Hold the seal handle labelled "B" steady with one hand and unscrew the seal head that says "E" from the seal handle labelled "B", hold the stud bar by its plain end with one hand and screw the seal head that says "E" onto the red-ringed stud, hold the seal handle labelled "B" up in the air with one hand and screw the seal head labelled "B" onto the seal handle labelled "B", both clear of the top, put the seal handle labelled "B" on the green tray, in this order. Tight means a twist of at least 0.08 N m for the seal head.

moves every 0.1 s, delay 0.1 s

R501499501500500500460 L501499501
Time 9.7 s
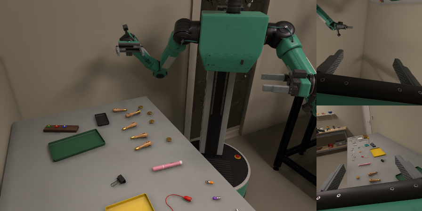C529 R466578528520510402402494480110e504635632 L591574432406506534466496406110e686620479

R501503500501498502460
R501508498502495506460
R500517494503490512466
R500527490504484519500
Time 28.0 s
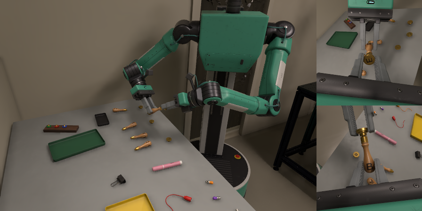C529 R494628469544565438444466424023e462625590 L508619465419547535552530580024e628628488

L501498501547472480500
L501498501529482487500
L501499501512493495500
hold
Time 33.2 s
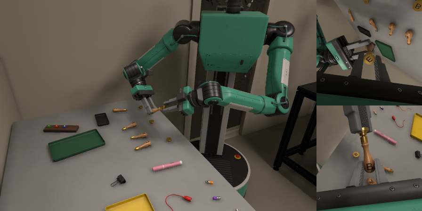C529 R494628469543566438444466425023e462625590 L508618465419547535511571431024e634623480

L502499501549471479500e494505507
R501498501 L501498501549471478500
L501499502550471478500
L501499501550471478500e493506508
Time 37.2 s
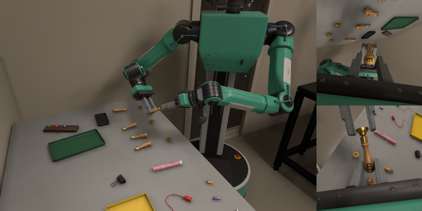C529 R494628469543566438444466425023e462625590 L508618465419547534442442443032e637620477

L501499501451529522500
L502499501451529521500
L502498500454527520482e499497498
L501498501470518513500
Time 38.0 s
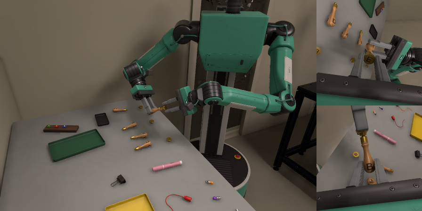C529 R494628469543565438443466425023e462625590 L508618465419547535468414540024e638618475

L501499501538478483500
L501499501547472480500
L501499501549471479500e496505505
L501499501549471479500
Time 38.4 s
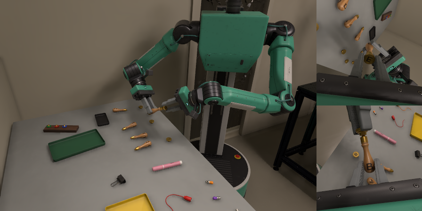C529 R494628469543566438444466425023e462625590 L508618465419547534445419480024e637619476

L501499501549471479500
L501499501549471479500
L501499501549471479500
L501499501549471479500e495505506
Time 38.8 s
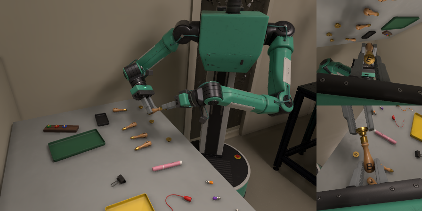C529 R494628469543566438444466425023e462625590 L508618465419547535454485412024e636620477

L501499501549471478500
L501499501549471478500
L501499501549470478500
L501499501550470478500e495506507
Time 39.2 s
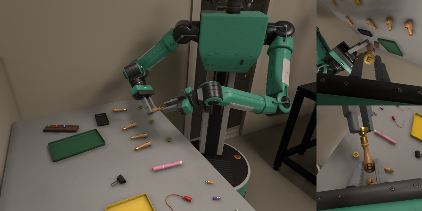C529 R494628469543566438444466425023e462625590 L508618465419547535492550414024e635622479

L501499501549471479500
L501499501549471479500
L501499501549471478500
L501499501549471478500e493505507
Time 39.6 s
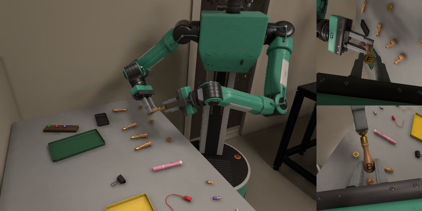C529 R494628469543566438444466425023e462625590 L508618465419547535544588483024e633624482

L501499501550470478500
L501499501550470478500
L501499501549471478500
L501499501550471478500e491505509
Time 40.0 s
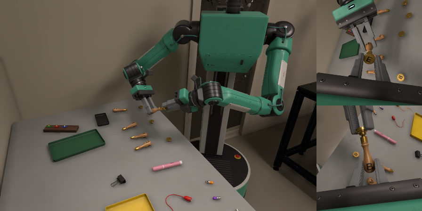C529 R494628469543565438444466425023e462625590 L508618465419547534558555561024e631626485

L501499501550471479500
L501499502549471479500
L501499501546473480500
L501499501530482487500
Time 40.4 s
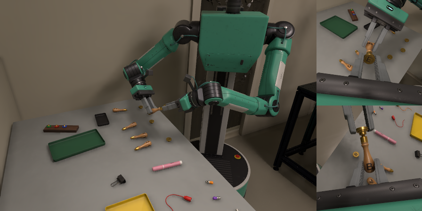C529 R494628469543566438444466425023e462625590 L508618465419547534530484594024e628629489

L501499501512493495500
hold
hold
L501499501500500500510
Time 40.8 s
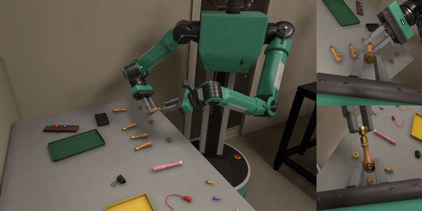C529 R494628469543566438444466425023e462625590 L508618465419547534523472593024e627629489

L501499501500500500508
hold
hold
L501498501497502502500
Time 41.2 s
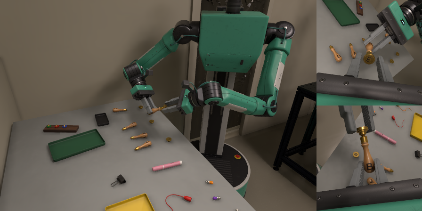C529 R494628469543566438444466425023e462625590 L508618465419547535524472593032e627629489

L501498501481511508500e500498498
L501499501464521515500
L501499501455526519500
L501500500454527520500
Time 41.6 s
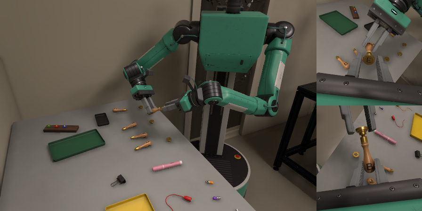C529 R494628469543566438444466425023e462625590 L508618465419547534547517587032e629628487

L501499501454528521500
L501499501453528521500e504495494
L501499501453527521500
L501498501454527521500
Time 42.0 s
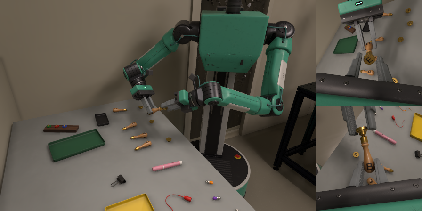C529 R494628469543566438444466425023e462625590 L508618465419547535557576532032e631626484

L501498501454527520500
L502499501453527520500
L501499501454527520500e502496496
L501499501454527520500
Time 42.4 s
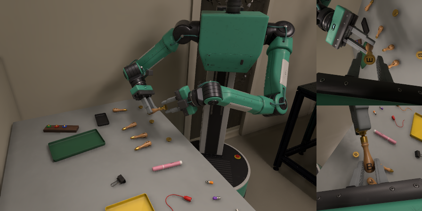C529 R494628469543566438444466425023e462625590 L508618465419547535526582449032e634623481

L501499501453528521500
L502499500454527521500
L502499500453527520500
L501499501454527520500e500497497
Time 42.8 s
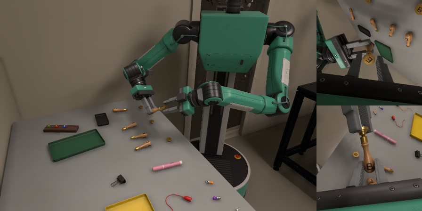C529 R494628469543566438444466425023e462625590 L508618465419547534479531407032e636621479

L501498501453528520500
L501499502454528520500
L501498501453528521500
L501500501454527521500
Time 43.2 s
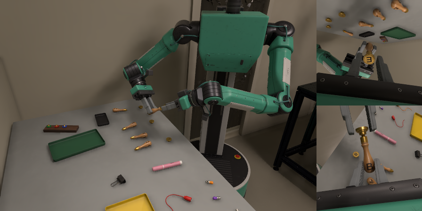C529 R494628469543566438444466425023e462625590 L508618465419547535446461426032e636620477

L501499501454527520500e500498499
L502499501453527520500
L501498501453528520500
L501499500456526519482
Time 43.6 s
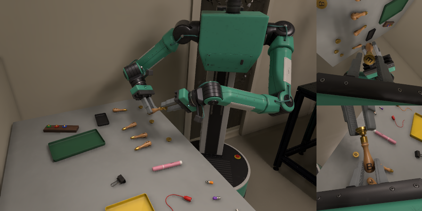C529 R494628469543566438444466425023e462625590 L508618465419547535447415492032e637619476

L501499500472517513500
L502499501490506505500
L502499501498501501500
L501499501503498499500
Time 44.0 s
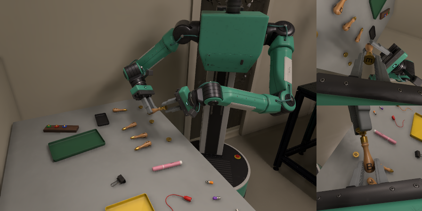C529 R494628469543566438444466425023e462625590 L508618465419547534454412511024e638618475

L501499501519489492500
L501499501535479484500e496503503
L502498501544474480500
L502498501546473480500
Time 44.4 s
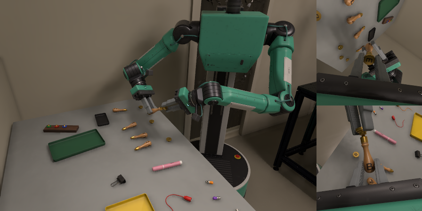C529 R494628469543565438444466425023e462626590 L508618465419547534441432455024e637619476

L502498501547473480500
L501499501546473480500
L501499501546472480500e496504505
L502498501546472480500
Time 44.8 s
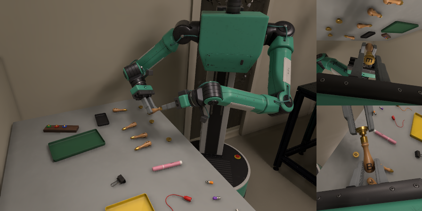C529 R494628469543565438444466425023e462625590 L508618465419547534459496409024e636620477

L502498501547472480500
L502499501546473480500
L501499500546473481500
L501498500546472480500e495505506
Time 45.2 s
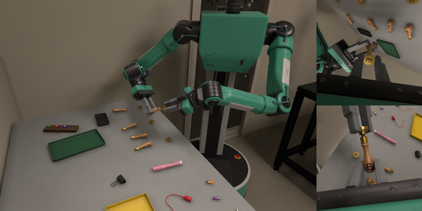C529 R494628469543566438444466425023e462625590 L508618465419547535502562421024e635622479

L502498500546472480500
L502498501547472480500
L502499501546473480500
L502498500546473480500
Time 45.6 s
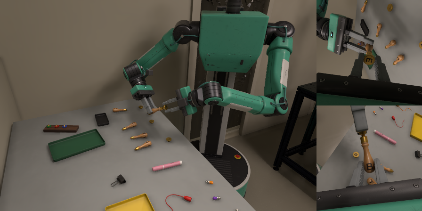C529 R494628469543565438444466425023e462625590 L508618465419547535540588475024e633624481

R501499501 L502498500547472480500e493505507
L502499500546472480500
L502498501547472480500
L502498501546473480500
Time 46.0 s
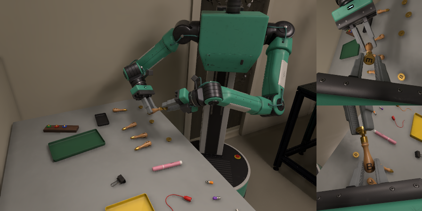C529 R494628469543565438444466425023e462625590 L508618465419547534558564550024e632626484

L501498501546473480500e491504508
L501499501546473480500
L502499501547473480500
L502498500544474481500
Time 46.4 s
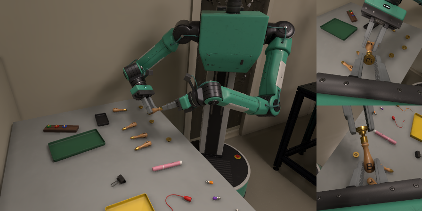C529 R494628469543566438444466425023e462625590 L509618464419547535539499592024e629628487

L502498500527484488500
L503497501511494496500
hold
L502499500500500500500
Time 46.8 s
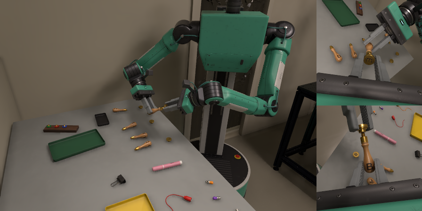C529 R494628469543566438444466425023e462625590 L509618464419547535524472593024e628629488

L501499500
hold
L502498501
R500499501 L506496499
R499500501501500500500 L511494496
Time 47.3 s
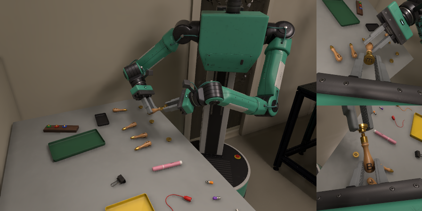C529 R494628469543565438444466425023e462625590 L509618464419547535524472593024e628629488

R494503498503503500500 L519491489498499499500e509499494
R487507492507507499500 L526488481494497497500e514495489
R478512482514514497500 L534489469488495492500e521487480
R470516471520520496500 L538492458483494488500
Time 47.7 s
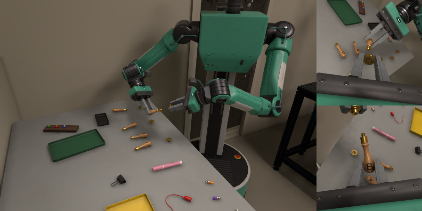C529 R488632466539571441435476428023e460624585 L520614456420554527519479596024e635627483

R465519465523525497500 L540495451480493485500
R461519462524529497500e496496442 L542495447479492484500
R461519462523532499500e503499439 L542493449479492483500
R462518462521533500500e508498438 L539493453480493484500
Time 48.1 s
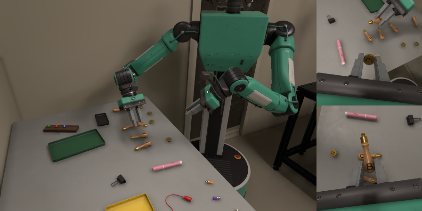C529 R475639452525585454413498450023e458622562 L534612437431573504508502600024e646616472

R462517462519533502500e511495439 L530494465485495487500
R462517463518533503500e515492438 L520496477490497491500
R465518467515531504500e517492444 L510498489
R471519472512526505500 L504499497498499499500
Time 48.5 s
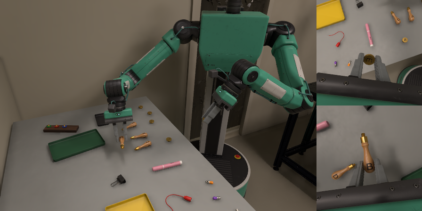C529 R457649435504597475400505501023e463619538 L545610424445582485503520598024e650609467

R482520482507517504500
R492519491503509503500 L501498502
R498516498
R500512500500501501500
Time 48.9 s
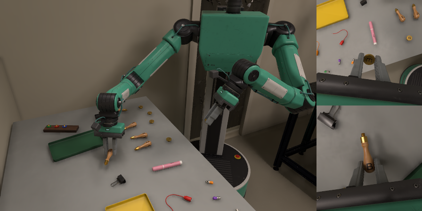C529 R451657430497598482402500518023e467618530 L545610424445582484503521598024e651609467

R501507501
R502503501
hold
R501499501
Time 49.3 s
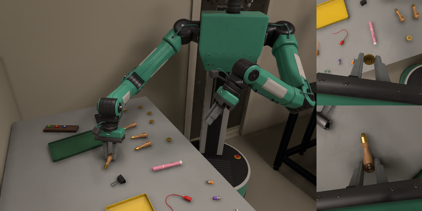C529 R451659430496598482402500518023e468619531 L545610424445582484503521598024e651609467

hold
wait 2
R501501500
R501503501
R502504501
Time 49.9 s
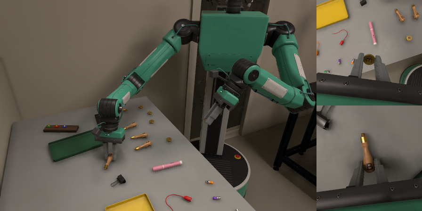C529 R451660430496598482402500518023e468619531 L545610424445582484503521598024e651609467

R501498501
hold
hold
hold
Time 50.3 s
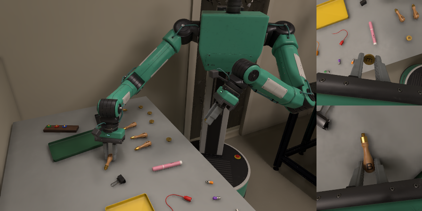C529 R451660430496598482402500518023e468619531 L545610424445582484503521598024e651609467

hold
hold
R501499501500500500516
hold
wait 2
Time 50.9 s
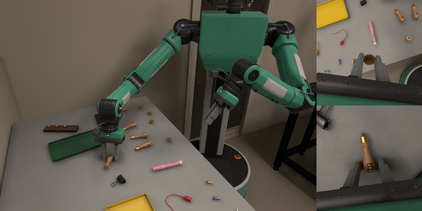C529 R451660430496598482402500518039e468619531 L545610424445582484503521598024e651609467

R502498501
R502493501
R501487501
R500477502
R498469503500502501536
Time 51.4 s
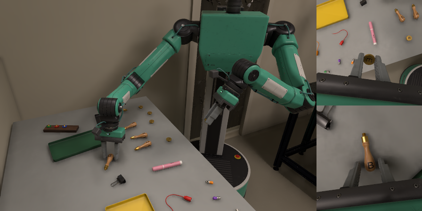C529 R451656430496598482402500518039e467617530 L545610424445582484503521598024e651609467

R491469510500507503500
R482474518500514506500
R471485529499522509500e483493522
R462493538498529512500e477489532
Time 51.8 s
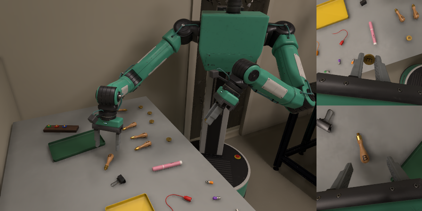C529 R446646435488598483405494531075e461614536 L545610424445582484503521598024e651609467

R457498544496533515500e474486538
R456498544494533515500e477486538
R455499544491533516500e479484538
R456498544490532516500e482483536
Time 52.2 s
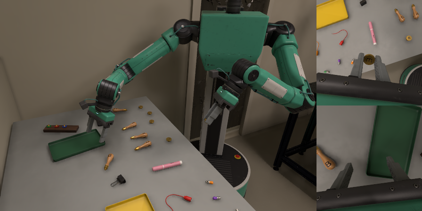C529 R428645452461591488432481571075e451608553 L545610424445582484503521598024e651609467

R457498544488531517500e483480534
R457497544486530517500e487483532
R457497543484528518500e488480530
R460496541484525517500e490481526
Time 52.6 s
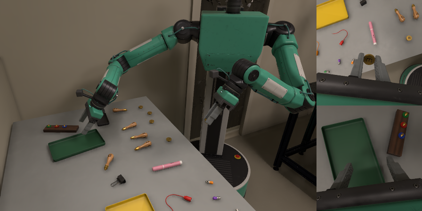C529 R409644470436577495474485595075e444599567 L545610424445582484503521598024e651609467

R469496533487519514500
R480497523491513509500
R491498511495506505500
R498499504498502502500
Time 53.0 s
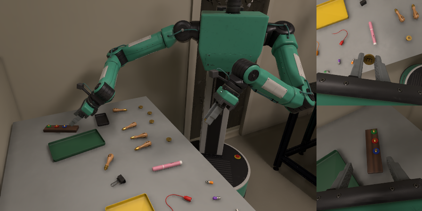C529 R397643482423563500500500600075e442595574 L545610424445582484503521598024e651609467

hold
R501498501
R501498501500500500481
R500502502
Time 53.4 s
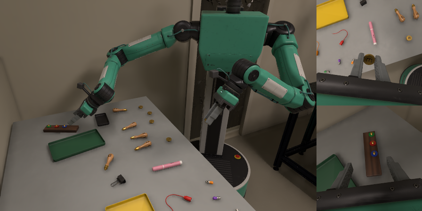C529 R397643482422563500500500600074e442595574 L545610424445582484503521598024e651609467

R500507502500501500500e501502496
R499513503e500500494
R498517503501501500500e501503493
R498519503501501500500
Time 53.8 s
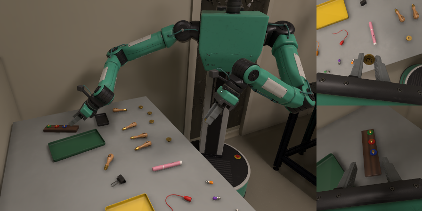C529 R396650483422563502502499600056e442595573 L545611424445582484503521598024e651609467

R499518502500501500500
R500515502
R501512501
R502509501
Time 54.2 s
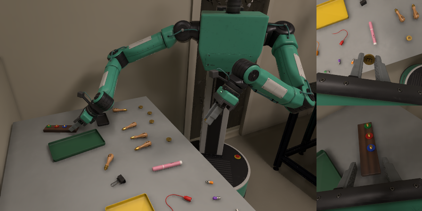C529 R395656483423563502503500600056e444598572 L545610424445582484503521598024e651609467

R502506501
hold
R501499501
R501498501500500500460
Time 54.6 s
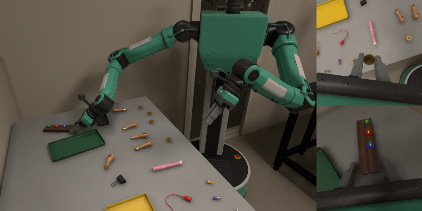C529 R395658483423563502503500600056e444599571 L545610424445582484503521598024e651609467

R501498501500500500460
R501498501500500500460
R501498501500500501490
R501498501500500501490
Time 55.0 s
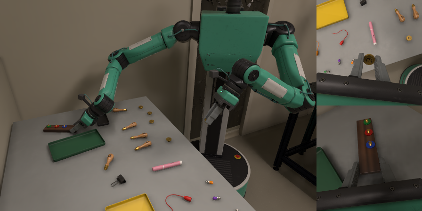C529 R395658483422563502502499600043e444599571 L545610424445582484503521598024e651609467

R501499501500500500490
hold
hold
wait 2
R501492501 L500499501
